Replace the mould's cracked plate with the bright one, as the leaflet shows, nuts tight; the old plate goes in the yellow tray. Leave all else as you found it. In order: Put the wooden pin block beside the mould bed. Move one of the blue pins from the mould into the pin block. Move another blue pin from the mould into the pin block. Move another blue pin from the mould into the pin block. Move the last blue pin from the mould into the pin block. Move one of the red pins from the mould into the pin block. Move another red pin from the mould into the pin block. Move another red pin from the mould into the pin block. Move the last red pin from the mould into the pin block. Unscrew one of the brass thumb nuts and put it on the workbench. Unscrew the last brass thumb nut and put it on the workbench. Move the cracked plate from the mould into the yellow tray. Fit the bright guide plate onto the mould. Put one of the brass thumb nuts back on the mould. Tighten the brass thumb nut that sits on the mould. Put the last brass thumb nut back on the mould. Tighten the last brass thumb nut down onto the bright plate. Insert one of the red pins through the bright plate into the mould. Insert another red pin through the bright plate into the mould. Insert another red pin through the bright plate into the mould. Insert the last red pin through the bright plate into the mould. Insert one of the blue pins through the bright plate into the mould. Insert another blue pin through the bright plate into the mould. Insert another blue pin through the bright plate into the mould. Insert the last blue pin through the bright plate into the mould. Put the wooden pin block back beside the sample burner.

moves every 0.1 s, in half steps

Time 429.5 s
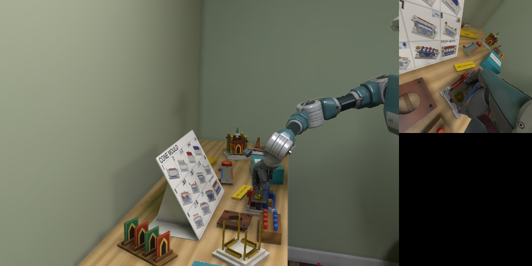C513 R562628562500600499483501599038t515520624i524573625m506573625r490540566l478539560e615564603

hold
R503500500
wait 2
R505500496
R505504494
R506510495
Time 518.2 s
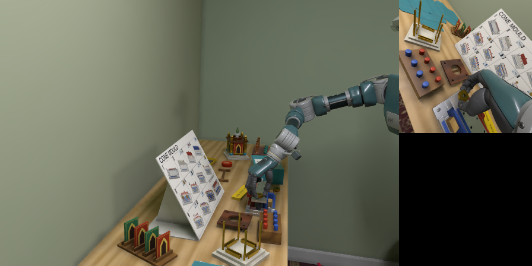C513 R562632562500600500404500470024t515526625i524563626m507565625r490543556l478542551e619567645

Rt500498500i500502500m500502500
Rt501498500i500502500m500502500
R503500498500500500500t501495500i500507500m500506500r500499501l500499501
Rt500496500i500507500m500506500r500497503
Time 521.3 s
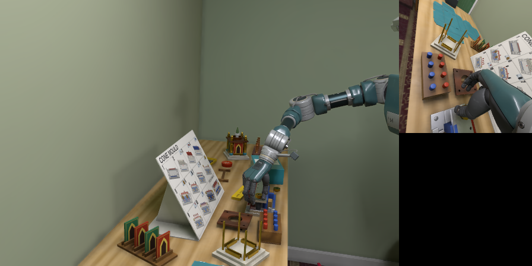C513 R557633553501600500421501438043t519514625i524572626m506573625r490540566l479539559e616564638

R466498531t497511499
R484500548t494506499
R509502548t492501500
R530502535t492494501
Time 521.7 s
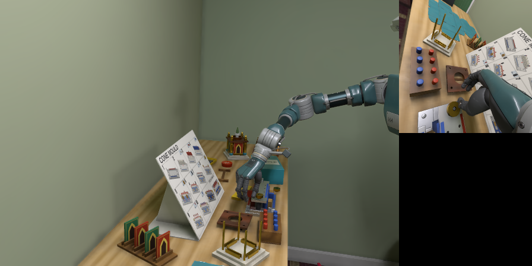C513 R553633560500600500421500439025t517532622i524572626m506573625r490540566l479539559e617563642

R543502513t495490502
R546502490t499488502
R534502469t502490501
R517502457t505494501
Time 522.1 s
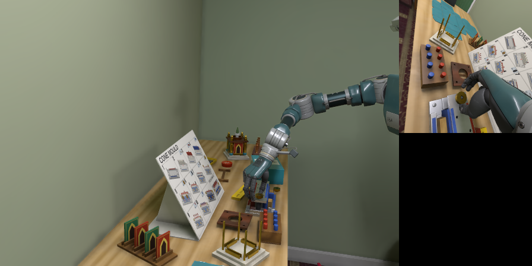C513 R560633561500600500421500439039t508519624i524572626m506573625r490540566l479539559e618564646

R494500456t507499501
R476500465t507504500
R462498486t505509500
R456498508t501511499
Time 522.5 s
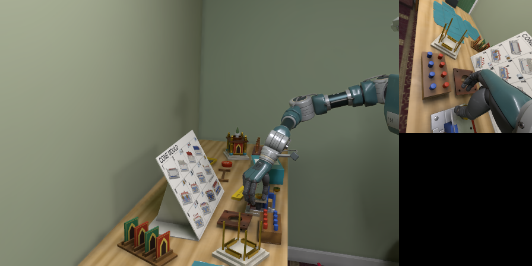C513 R557634553501600500421501438044t519513625i524572626m506573625r490540566l479539559e616564638

R466498531t498511499
R482500546t493507499
R509500548t491501500
R531502537t491494501
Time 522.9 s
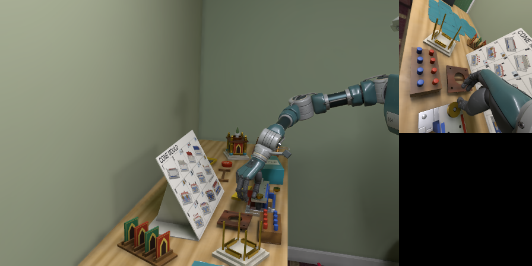C513 R553633559500600500421500439025t518533622i524572626m506573625r490540566l479539559e617563642

R542502516t494489502
R546502490t498487502
R533502470t502489501
R517502457t505493501
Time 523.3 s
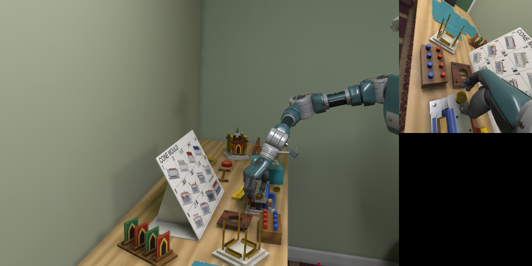C513 R560633561500600500421500439038t508519624i524572626m506573625r490540566l479539559e618564646

R494500456t507498501
R476500465t508504501
R462498486t506508500
R458498507t502511499
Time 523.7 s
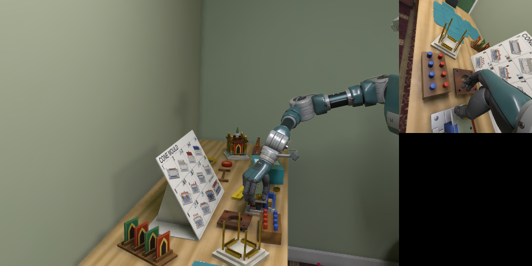C513 R557634553501600500421501438045t520513625i524572626m506573625r490540566l479539559e616564638

R467498530t497511499
R482498546t493508499
R506500548t490502500
R528502539t490495501
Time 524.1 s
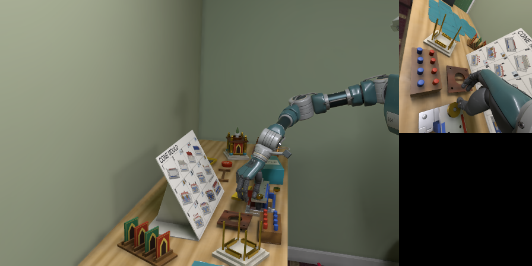C513 R553633559500600500421500439025t518533622i524572626m506573625r490540566l479539559e617563642

R543504517t493489502
R545504493t498486502
R534502469t501488502
R517500457t505493501
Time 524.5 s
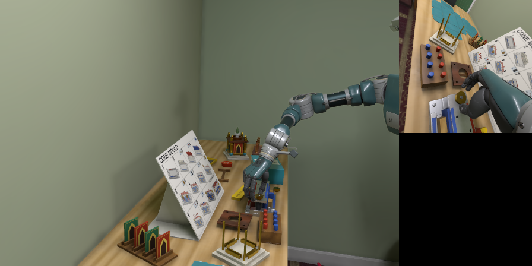C513 R560634560500600500421500439039t509519624i524572626m506573625r490540566l479539559e618564646

R495500454t505498500
R474498462t506503500
R458498484t504508500
R452498509t501511499
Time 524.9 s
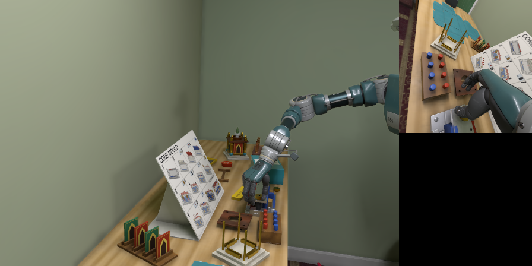C513 R557634552501600500421501438045t518513625i524572626m506573625r490540566l479539559e616564638

R464498535t498510499
R482498552t495507499
R510500553t493501500
R533502543t492496501
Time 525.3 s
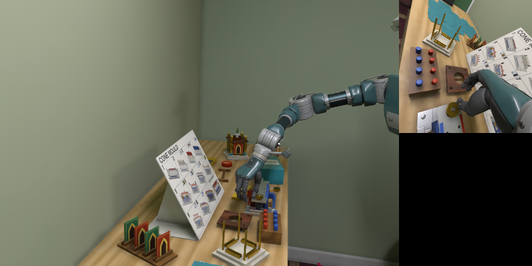C513 R553633560500600500421500439028t517530623i524572626m506573625r490540566l479539559e617563642

R548502516t495492501
R549500488t498491502
R533498464t500494501
R515500453t502497501
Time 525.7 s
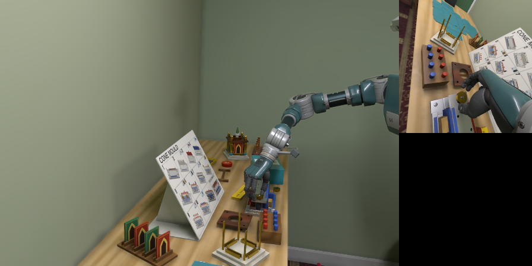C513 R561633560500600500421500439039t511519625i524572626m506573625r490540566l479539559e618564646

R492500453t503500500
R471500462t503503500
R456498486t502505499
R451498512t500505499
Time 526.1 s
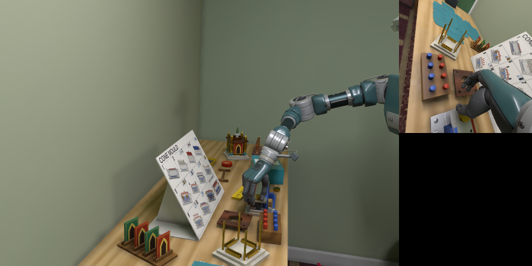C513 R557634552501600500421501438039t517518625i524572626m506573625r490540566l479539559e616564637

R464498538t498504499
R485500552
R515500552t497499500
R539500538
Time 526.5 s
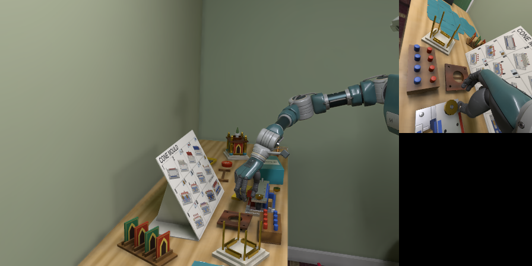C513 R553634562500600500421500439035t515523624i524572626m506573625r490540566l479539559e618563646

R555498513t500499501e517508542
R558500493
R539500488t501499500
hold
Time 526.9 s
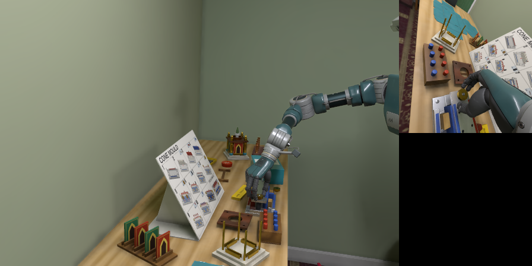C513 R562634562500600500421500439036t515522625i524572626m506573625r490540566l479539559e620565649

hold
hold
R503498498500502500500t500503500i500496500m500497500
R503498498500506500500t500505500i500494500m500495500
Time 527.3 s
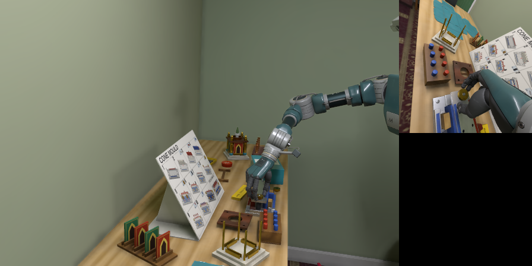C513 R562634562500600500421500439035t515522624i524572626m506572625r490540566l479539559e620565649

R503500498501508502500i500494500m500495500
R502500496501508502500t500504500i500494500m500495500
R503500498500506500500t500503500i499499500m500495500
R503498500500506500500t500504500m500500499
